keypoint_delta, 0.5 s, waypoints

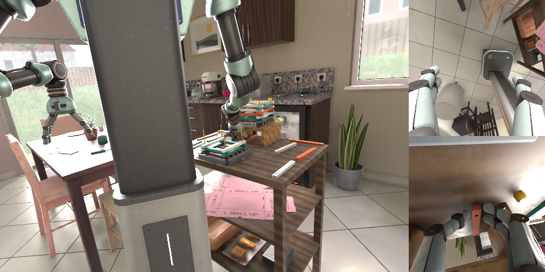R 170 362 1206, 23 85 47, -74 -16 66, 23, tips 0 -20 146, 12 19 147, -12 20 147. L -515 164 784, 0 100 0, 97 0 25, 126, tips 0 75 145, 12 -74 147, -12 -74 147. Base. Camera 385, -2 26 97, 100 9 0

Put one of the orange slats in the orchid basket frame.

R508503508497498503504499497t500501500i500500500m500500500 L500500499 B500500500
